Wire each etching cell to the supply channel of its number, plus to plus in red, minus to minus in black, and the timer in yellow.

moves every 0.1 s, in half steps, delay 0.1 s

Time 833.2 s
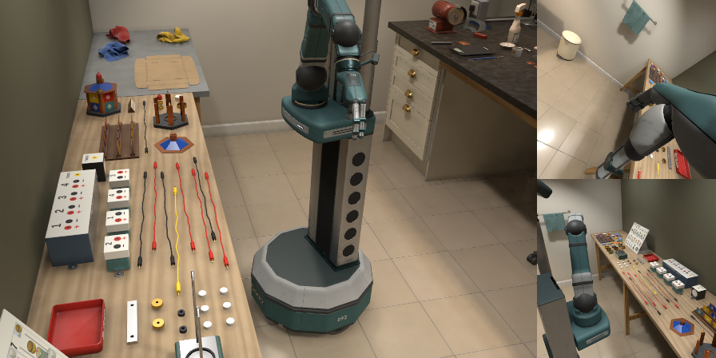C530 R560649572501600500507500400096t515488623i521606624m504606625e547594689

hold
Rm500498500
Ri498500500m500481499
Ri496500500m500456485
Ri495500500m501444462
Rm502458456
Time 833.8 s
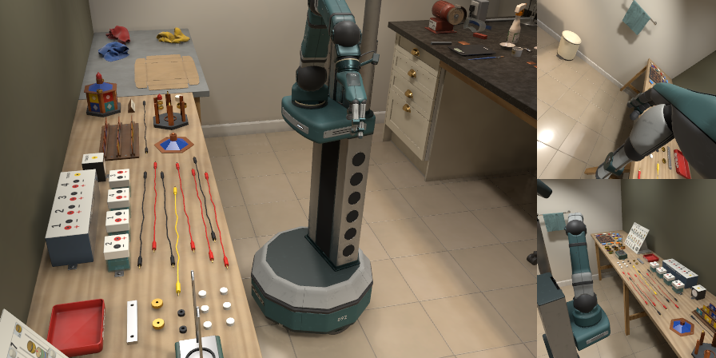C530 R560649572501600500507500400081t515488623i518606624m504562610e547594689

Ri498500500m502481468
hold
Rm501498493
Rm500500495
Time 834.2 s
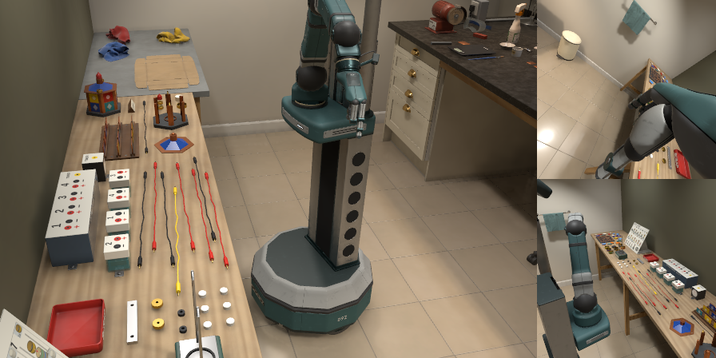C530 R560649572501600500507500400072t515488623i516605624m506543578e547594689

R500496500
R500488500e500488500
R500478500e500476500
R499466502e500464500
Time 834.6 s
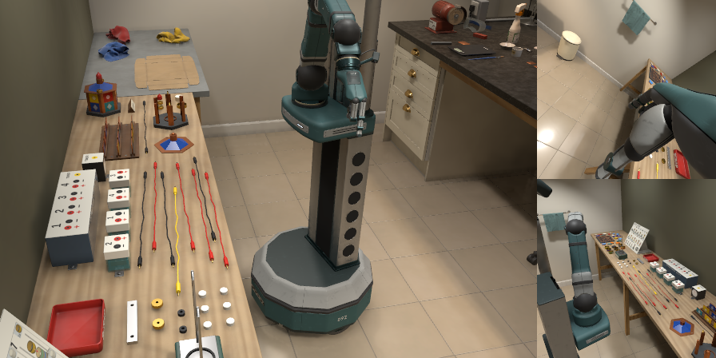C530 R560647572501600500507500400072t515488623i516605624m506544574e547591689

R499456502e500460500
R500446500e500458500
R500448500e500458500
R500454500e500458500
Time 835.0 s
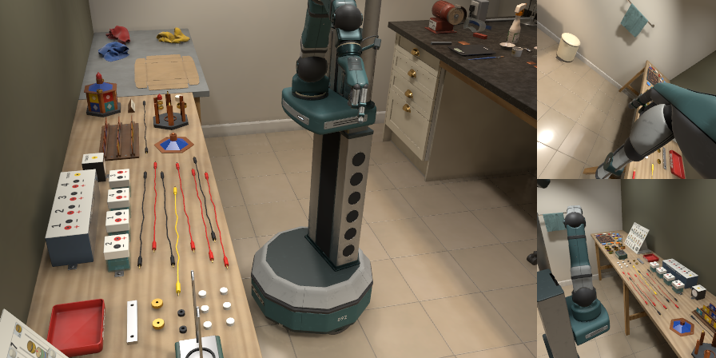C530 R560636572501600500507500400072t515488623i516605624m506544574e547583689

R500458500e500458500
R500460500e500458500
R500460500e500458500
R500458500e500458500
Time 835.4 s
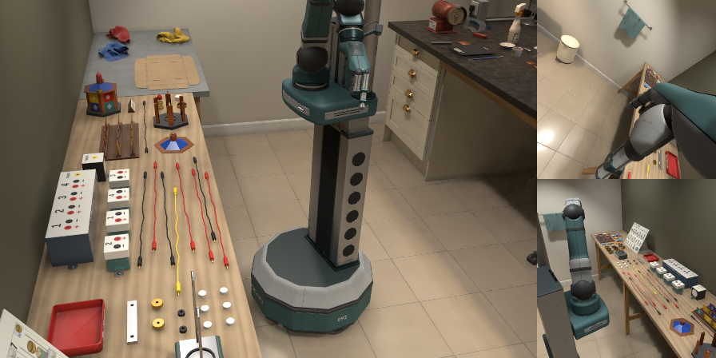C530 R560628572501600500507500400072t515488623i516605624m506544574e547574689

R499460502e500458500
R499458502e500458500
R500458500e500458500
R500458500e500458500
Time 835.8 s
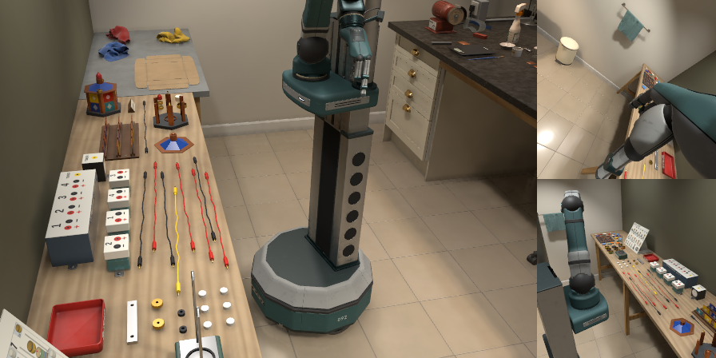C530 R560619572501600500507500400072t515488623i516605624m506544574e547565689

R500460500e500458500
R500458500e500458500
R500456500e500458500
R500458500e500458500
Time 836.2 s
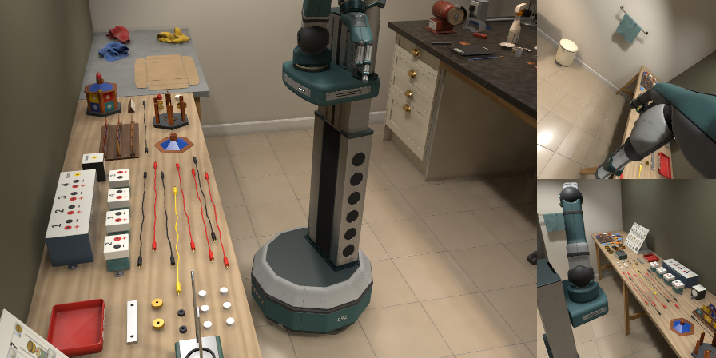C530 R560610572501600500507500400072t515488623i516605624m506544574e547556689

R499460502e500458500
R499466502e500458500
R500474500e500462500
R500486500
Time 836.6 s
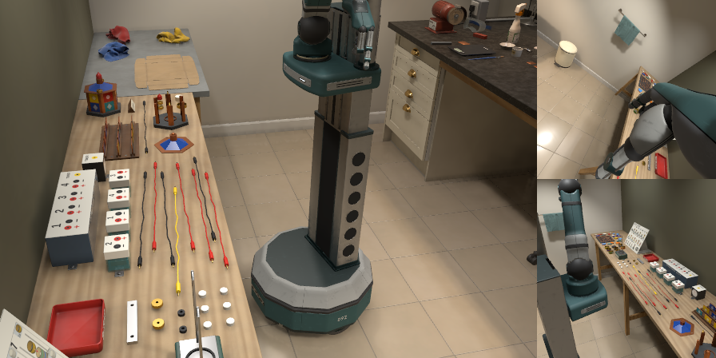C530 R560602572501600500507500400072t515488623i516605624m506544574e547547689

hold
hold
hold
hold
hold
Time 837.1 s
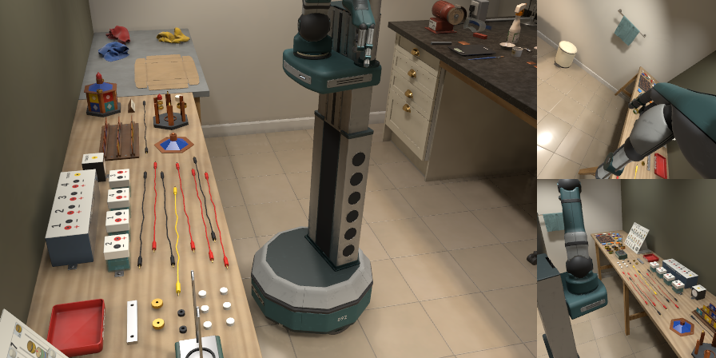C530 R560602572501600500507500400072t515488623i516605624m506544574e547547689

B500500504
B500500510
B500500517
R502500501 B500500524
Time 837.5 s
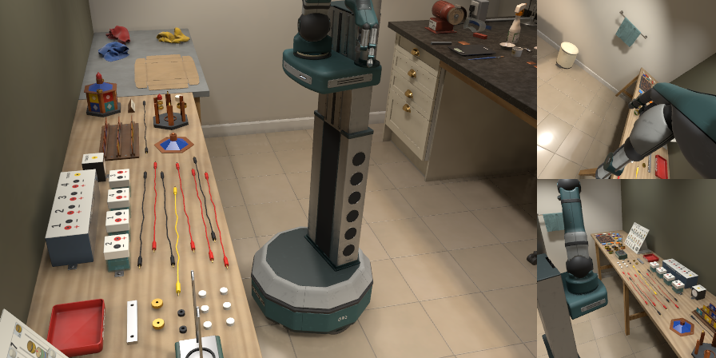C530 R564602572501600500509500400072t515488623i516605624m506544574e549547689

R502500501 B500500530
B500500537
R502498501 B500500543
B500500549
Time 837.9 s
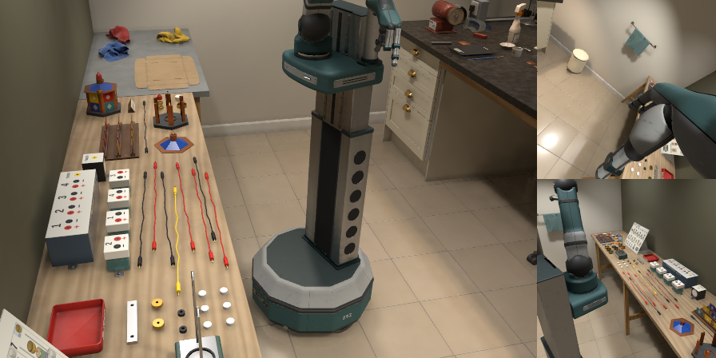C530 R581602574501600500520500402072t515488623i516605624m506544574e553547688

B500500553
R502500501 B500500558
B500500564
B500500569
